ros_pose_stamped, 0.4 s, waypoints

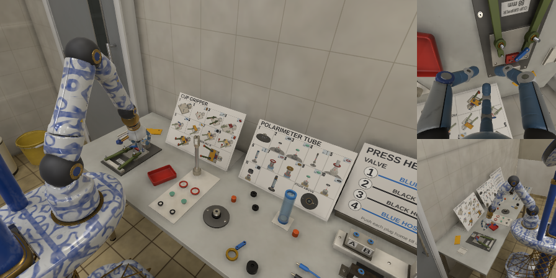R 472 179 907, 28 14 -95, 59 75 29, 34, tips 0 -25 146, 22 13 146, -22 13 147. Base. Camera -117 -667 1631, 66 49 -57, 61 -79 2
pose: {position: {x: 0.4720, y: 0.1792, z: 0.9074}, orientation: {x: 0.332, y: 0.930, z: 0.116, w: 0.111}}
gripper: {position: 0.0340}
thumb: {thumb_x: 0.0000, thumb_y: -0.0247, thumb_z: 0.1464}
index: {index_x: 0.0215, index_y: 0.0127, index_z: 0.1463}
middle: {middle_x: -0.0219, middle_y: 0.0126, middle_z: 0.1468}
base: {forward: 0.0000, left: 0.0000, turn_left: 0.000}

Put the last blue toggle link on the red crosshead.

pose: {position: {x: 0.4511, y: 0.0370, z: 0.9163}, orientation: {x: 0.299, y: 0.942, z: 0.057, w: 0.138}}
gripper: {position: 0.0344}
thumb: {thumb_x: 0.0000, thumb_y: -0.0252, thumb_z: 0.1464}
index: {index_x: 0.0216, index_y: 0.0123, index_z: 0.1468}
middle: {middle_x: -0.0223, middle_y: 0.0129, middle_z: 0.1467}
